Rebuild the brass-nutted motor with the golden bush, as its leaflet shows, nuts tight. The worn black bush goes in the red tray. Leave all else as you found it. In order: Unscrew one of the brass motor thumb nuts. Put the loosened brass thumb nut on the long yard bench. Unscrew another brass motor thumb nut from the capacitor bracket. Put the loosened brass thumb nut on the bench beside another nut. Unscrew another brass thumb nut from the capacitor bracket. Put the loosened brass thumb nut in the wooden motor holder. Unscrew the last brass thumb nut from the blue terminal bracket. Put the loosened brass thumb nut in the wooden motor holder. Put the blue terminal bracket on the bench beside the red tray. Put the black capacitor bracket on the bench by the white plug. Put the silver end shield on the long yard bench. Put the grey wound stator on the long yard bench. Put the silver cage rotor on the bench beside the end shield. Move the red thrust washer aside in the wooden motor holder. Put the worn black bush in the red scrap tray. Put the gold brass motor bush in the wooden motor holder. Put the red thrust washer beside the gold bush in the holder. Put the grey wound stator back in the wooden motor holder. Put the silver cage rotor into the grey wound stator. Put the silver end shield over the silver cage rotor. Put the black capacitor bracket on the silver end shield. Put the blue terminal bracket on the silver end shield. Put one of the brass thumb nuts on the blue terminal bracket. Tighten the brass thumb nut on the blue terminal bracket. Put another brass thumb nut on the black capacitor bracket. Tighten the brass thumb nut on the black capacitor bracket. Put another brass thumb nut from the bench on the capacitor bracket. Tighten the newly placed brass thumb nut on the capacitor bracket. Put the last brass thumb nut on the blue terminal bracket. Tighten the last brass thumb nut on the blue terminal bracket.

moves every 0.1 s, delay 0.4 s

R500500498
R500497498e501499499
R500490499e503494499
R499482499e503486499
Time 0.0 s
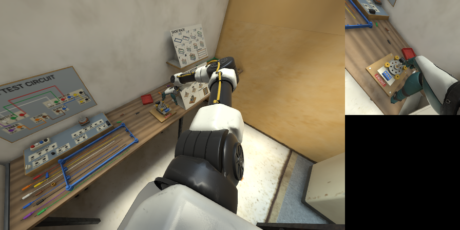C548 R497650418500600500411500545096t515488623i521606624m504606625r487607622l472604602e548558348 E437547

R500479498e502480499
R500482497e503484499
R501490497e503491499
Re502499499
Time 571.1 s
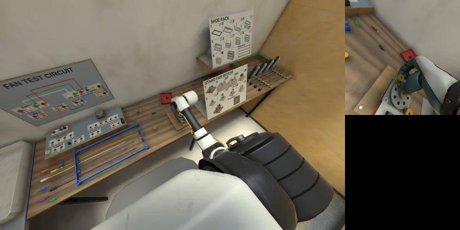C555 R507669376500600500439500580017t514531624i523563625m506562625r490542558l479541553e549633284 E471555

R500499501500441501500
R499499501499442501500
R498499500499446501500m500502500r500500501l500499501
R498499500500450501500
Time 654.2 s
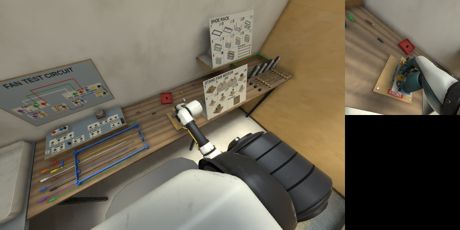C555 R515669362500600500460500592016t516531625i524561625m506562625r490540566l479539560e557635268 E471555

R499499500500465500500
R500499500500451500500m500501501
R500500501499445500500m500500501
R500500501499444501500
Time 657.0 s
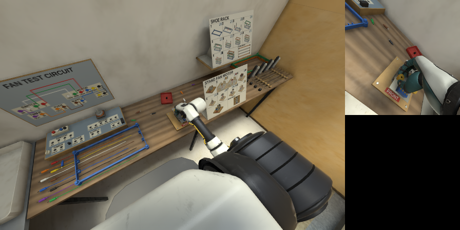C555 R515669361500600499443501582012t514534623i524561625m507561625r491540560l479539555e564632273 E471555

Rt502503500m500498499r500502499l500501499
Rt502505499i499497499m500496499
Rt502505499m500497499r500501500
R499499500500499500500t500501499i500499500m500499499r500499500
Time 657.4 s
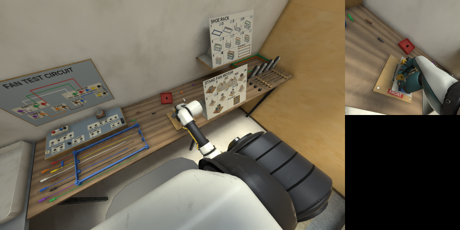C555 R515669361500600500460500592014t514532624i524562625m506561625r490541557l479540552e557635268 E471555

R499499500500493500500t500499500i500502500m500502500l500499500
R499498500500475500500t500497500i500504500m500504500r500499500
R499499499500457500500i500503500m500503500
R500500500500447500500
R501500500500445500500
R500500500499443501500
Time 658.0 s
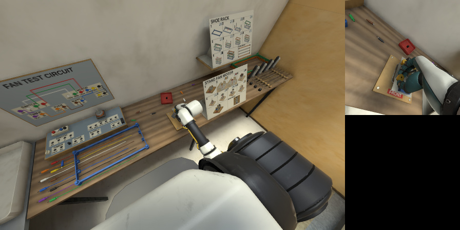C555 R515668362500600500457501590016t514531624i524562625m506562625r490541557l478541552e558635269 E471555

R500501500499442501500t500499500m500501500r500499502l500500502
R500502501499440501500i500501500r500501505l501499503
R499502501500438501500t501499500m501501500r500500506
R498501500499445501500t501499500r500500503l501500505
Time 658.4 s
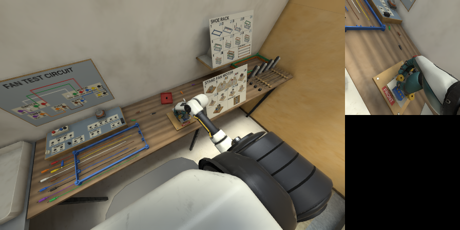C555 R515668362502600500411501546021t514529624i524565625m506565625r490541557l478540552e570628281 E471555

R498500499499467501500r500500502l500500504
Rr500500502
Rl500500502
Rr500500502
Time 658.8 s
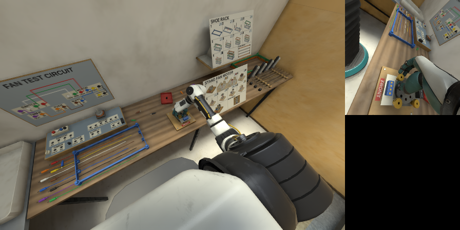C555 R515669362501600501406501467022t514528624i524566625m506566625r490541561l479539555e561623298 E471555

Rr500500502
hold
Rt500504500i500496500m500496500
R500501499500501499500
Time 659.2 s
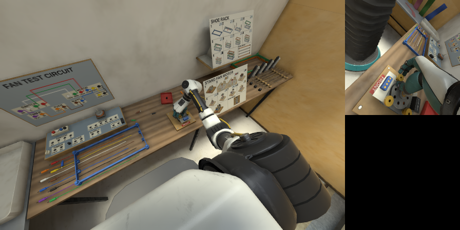C555 R515668362500600501419500441023t515528624i524566625m507566625r490541564l479539559e554622303 E471555

R500501499500510499500i500496500
R500501499500533499500t501508498i499497499m500496498
R500501499500552500500t503524491i498490496m499489495r500500497l500500498
R500501498501560500500t505536482i497483492m499483491l501500497
R499500498501560500500t504532484i497483493m499485492
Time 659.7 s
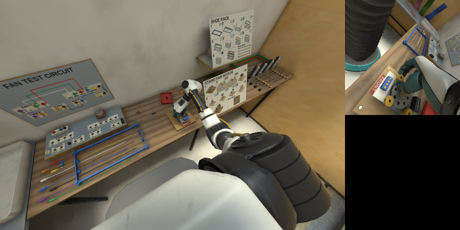C555 R515669362500600500419500442018t515530624i524563625m507563625r490541566l479539559e554622303 E471555

R498500498501558500500t504531486i497483494m499485493r500500497l501501497
R497500498501557501500t504528488i497484495m499486494
R497500499501557501500t504526489i497486496m499487495r500500497l500500498
R498500499501557500500t505521491i498490496m500491496r499500497l500500498
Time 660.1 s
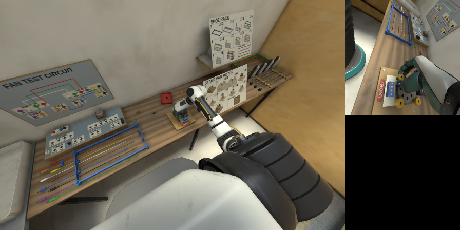C555 R515669362502600500400502496012t515534623i524562624m506561624r490541564l479539558e567624292 E471555

R498500499501545499500t504513496i499494498m500494498l500500498
R498500500501525499500t503509498i499496499m501497499r500501497l500501498
Rt503505499i499497499m500497499l500501498
Rt503504499i499499499m500498499r500501498
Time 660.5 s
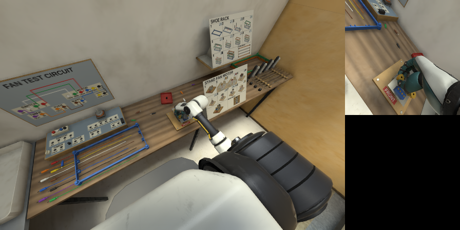C555 R515669362500600499427501568011t513534623i524560625m506560624r491541561l479540555e567631276 E471555

Rt503503499m500499499r499502499l500501499
Rt502502500i500499500r500501500l500501500
R499500499t500501500i500499500m500499500r500500501l500500501
R499499499500496500500t499499500i500501500m500501500
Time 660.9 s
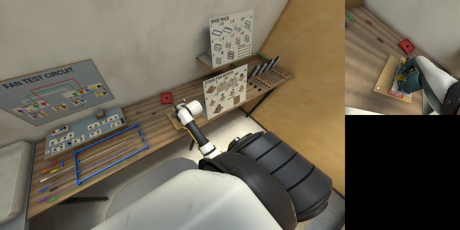C555 R515669362500600500460500592014t514533624i524561625m506561625r490541557l479541552e557635268 E471555

R499499499500478500500t499497500i500503500m500503500r500499500l500499500
R499499500500460500500t500497500i500503500m500503500
R500499500500449500500i500502500
R500500500500445500500m500501500r500500502l501500501
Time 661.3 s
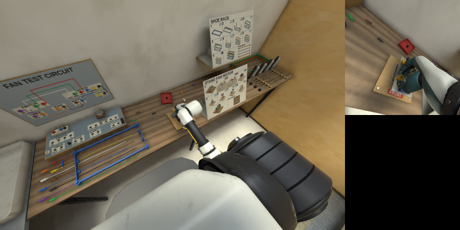C555 R515669361500600500459500591016t514531624i524562625m506562625r490542557l478541552e556635268 E471555

R500500500499443501500t501499500m500501500r500498503l500500503
R500501501499442501500i500501500r500499506l501499503
R500501501499441501500l500499502
R500502501500438501500m500501500l500500502
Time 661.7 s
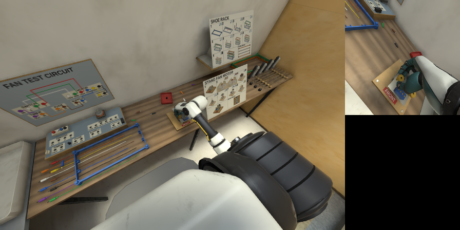C555 R515668362501600500418501557021t514529624i524565625m506565625r490541557l478541552e568631276 E471555

R499501500499441501500r500500502l500500502
R498500499499462501500r500500502
R498500499499484500500r500500502l500500502
Rr500500502
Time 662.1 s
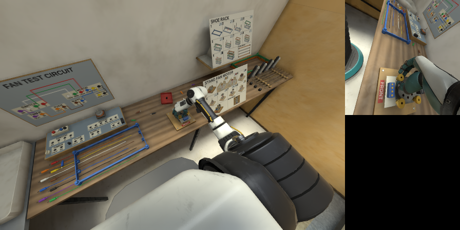C555 R515669362501600501402501482023t515528624i524566625m506566625r490540563l478540555e567624293 E471555

R500500499l500500502
Rm500499500l501499502
Rt500504500i500497500m500496500
R500501499500501500500
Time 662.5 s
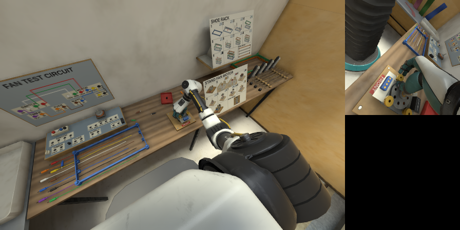C555 R515669362500600501419500441023t515528624i524566625m506566625r490540565l478540557e554622303 E471555

R500501499500517500500i500497500m500496500
R500502499500540499500t501505499i500499500m500498499
R500501498500556499500t502518494i499493498m500493497r500500498l500500498
R500501498501561500500t504531486i498486494m500487493r500500497
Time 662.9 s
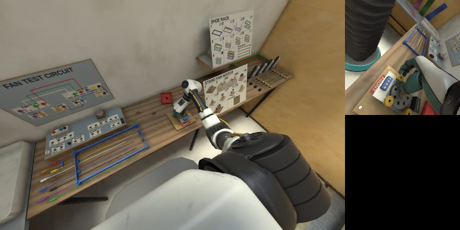C555 R515668362500600500419500441020t515529624i524565625m506564625r490540566l479539560e554622303 E471555

R499500498501559501500t504530486i497484494m499486493l501500497
R498500498501557501500t505529487i497484494m499485493r500500497
R497500498501557500500r500500497l501501497
R497499499501557500500t505527488m500487494r500500497
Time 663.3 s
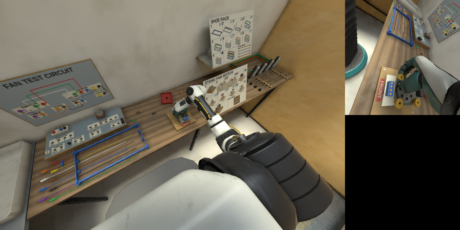C555 R515669362502600500400502492013t514534623i524563625m506561624r490540565l479539559e564624295 E471555

R497499499501556500500t504522491i498489496m500490496r500500497l500500498
R498499499501540500500t504518493i498491497m500492497r500500497l500500498
Rt503515495i498492498m500494498l500500498
R498500500501505499500t504513496i499493499m500494498r500501498l500501498
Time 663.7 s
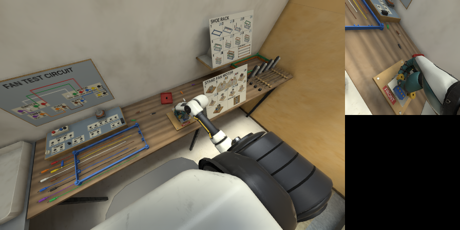C555 R515669361501600499430501572011t514535623i524562624m505560624r490540561l479540555e566631274 E471555

Rt503511497i499493498
Rt503508498i499495499m501496499r499501499l500501499
Rm501497499r499501499l500501499
Rt502505498i499498499m500498499r500501499
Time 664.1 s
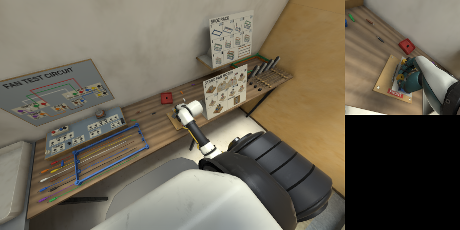C555 R515669361500600499459501591013t514534623i524563625m505561625r491540558l479540553e557635268 E471555

R498499499500499500500t500501500i500499500m499499500r501500500l500499500
R498498500500491500500t500499500i500502500m499502500l500499501
R499498500499472500500t500497500i500504500m500504500r500499501
R500499500499456500500
R501500500500447500500i500501500
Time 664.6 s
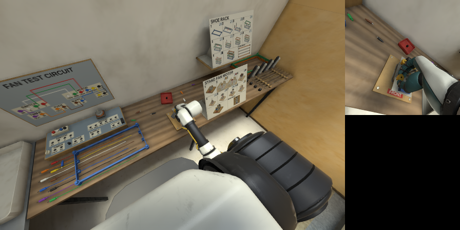C555 R515669361501600500460500592014t514533624i523563625m506561625r490541557l478541551e556636268 E471555

R500500500500445501500
R500500500499443501500
R500501501499442501500t500499500r500500502l500500502
R500501501500440501500t501498500m500501500r500501504
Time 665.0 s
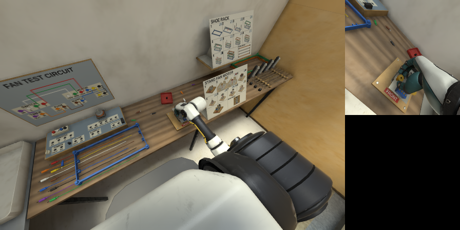C555 R515668362502600500420501560021t514529624i523567625m506565625r491540558l478540552e569630278 E471555

R499502500500438501500i500501500r500500504l501499505
R498501499499446501500m501501500r500499503l500500503
R498500499499469500500r500499503l500500503
R499500499499489500500l500500502
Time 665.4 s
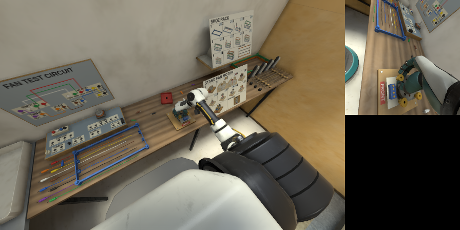C555 R515668362501600501400501496021t514529624i523566625m506565625r491540559l478540553e569625290 E471555

hold
Rt500500501r499501502l501499502
Rt500503501i500496500m500495500
Rt500504500
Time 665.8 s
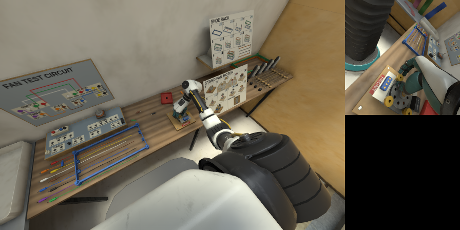C555 R515668362500600501419501442024t515528624i524566625m506566625r491539563l478540557e555622303 E471555

R500501499500504499500t500501500i500499500m499500500r500500501
R500501499500524499500t501511497i499495499m499496498r500500499l500500499
R500501499500546499500t502523492i499490497m499490496r500500497l500500497
R500501498500558500500t504533486i498484494m500485493l501500497
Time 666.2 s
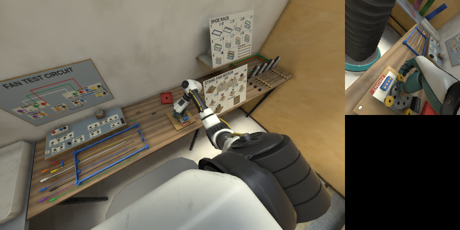C555 R515668362500600500419500441020t515529625i524565625m507564625r490540565l479539560e554622303 E471555

R499501498501560500500t505529487i498484494r500500497
R498500497501559500500t505526489i497485495m500489495r500500497l501501497
R498500497501558501500t506522491i498488496m499490496
R498500498501557501500t506517494i498491497m499493497r500500497
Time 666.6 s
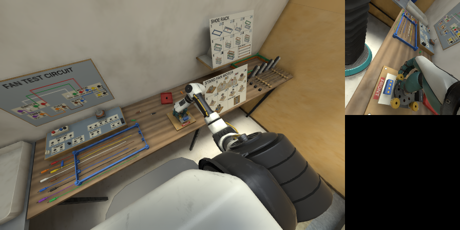C555 R515669362502600500403502478013t514534623i524563625m506560624r490540564l479539558e561623298 E471555

R498500498501557500500t506513496i499494498m499495498r500501497l500500498
R497500498501552500500t506509498i499496499m500497499l500500498
R497500499501534500500t505506499i499497499m500498500r500501498l500500498
Rt505505499i499497499m500499500l500501499
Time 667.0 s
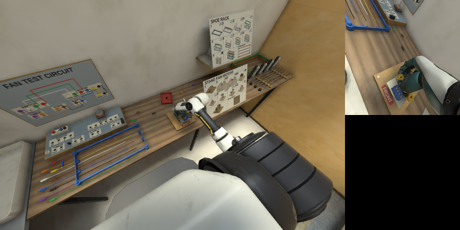C555 R515669362501600499416501554012t512534623i524561625m506560624r490540561l479540555e571628281 E471555

Rt505504499i499498499r500502499
Rt504503499m500500499r500501501l500501501
Rl500500501
R498500499t501502500i500499500m500499500
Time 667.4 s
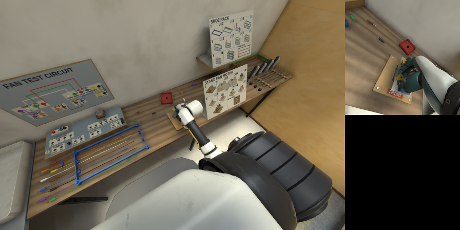C555 R515669362500600500460500591014t514532624i524562625m506561625r490541558l479540552e557635268 E471555

R498499499500499500500t499500500i501500500m500500501r500499499l500500499
R499499499500486500500t499498500i500502500m500502500
R499499500500466499500t500497500i500504500m500503500
R500499500500452499500i500502500
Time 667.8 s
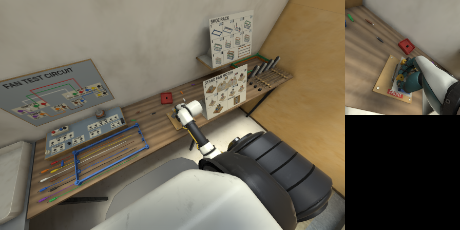C555 R515669362500600500460500592015t515532624i523563625m506561624r490542558l478541553e557635268 E471555

R500500500499446500500
R500500500499444501500t500498500m500501500r500500502l500500502
R500500501499443501500t500499500m500502500r500498503
R500501501500442501500i500501500r500499506l501497503
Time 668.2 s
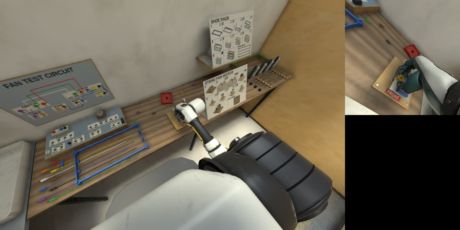C555 R515668362501600500435501576021t514529624i524566625m506564625r490541557l478541552e562633271 E471555

R499502501500439501500l501498503
R498502500499438501500
R498500499499452501500r500500502l500500502
R498500499499476501500r500500502l500500502
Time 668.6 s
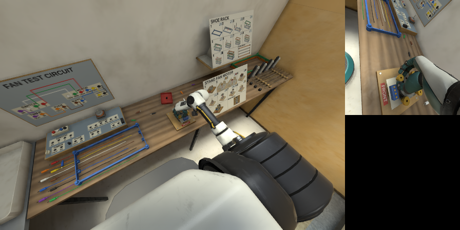C555 R515668362502600500401502511023t515528624i524565625m506566625r491540560l478541554e571626287 E471555

R500500499499493500500
Rl500500502
R499500499r500500501
Rt500505500i500496500m501496500
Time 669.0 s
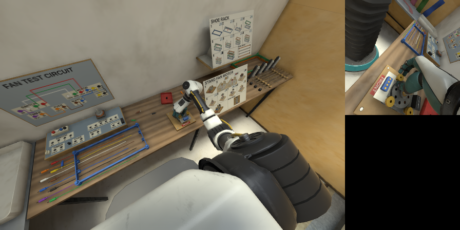C555 R515669362500600501418501443024t515528624i524566625m506566625r491540564l479539557e556623302 E471555

R499501499500501499500
R500501499500509499500t500504500i500496500m500496500
R500502499500531500500t501507498i499498499m500498499
R500501499501551500500t502517494i498493498m499493497r500500498l501501498
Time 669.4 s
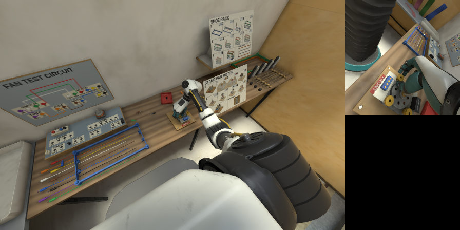C555 R515668362500600500419500441024t515528624i524566625m506566625r490540566l478539559e554622303 E471555

R500501498500559500500t503524490i498489496m499490495r500500497
R499500498500560500500t504521492l501501497
R498500498501558500500t504521492i498487496m500490496r500500497
R497500498501557500500r500500497l500500498
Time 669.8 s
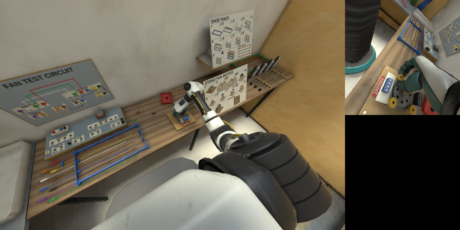C555 R515669362501600500403501474014t514533624i524563625m506562625r491540566l479539559e563624297 E471555

R497500499501556500500t504519493i498488497m500491497l500500498
R497500499501557500500t504518494i498491497m500493497r500500497l500500498
R498500499501547500500t504514496i499493498m500495498l500501498
R498500499501527500500t504510497i499495498m500497498r500500497l500501498
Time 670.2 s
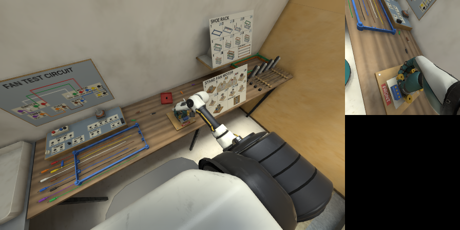C555 R515669362501600499409502543012t514534623i524562625m506561624r491540562l479540556e571626284 E471555

Rt504507498i499497499m500498499r499501498l500501498
Rt505505499i499498499m500499499
Rt504506499i499496499m500498500r499502499
Rm500497499
